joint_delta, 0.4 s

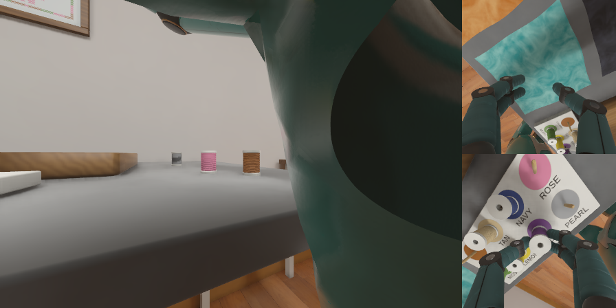R joints 152 27 -79 97 -63 88 73, 359 123 66, -1 0 -100, -87 -49 1, 23, tips 0 -20 145, 12 20 147, -12 20 146. L joints 130 92 -68 74 -81 113 -36, 549 456 121, 1 -1 -100, 63 -78 1, 43, tips 0 31 145, 12 -30 146, -12 -30 147. Torso joints 240. Base. Head -43 0. Camera 150 -61 37, 74 -68 0, -68 -74 0

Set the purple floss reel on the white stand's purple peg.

R492498494508491491505485t500509497i500493498m500494498 L500500500500500500500501t500500500i500500500m500500500
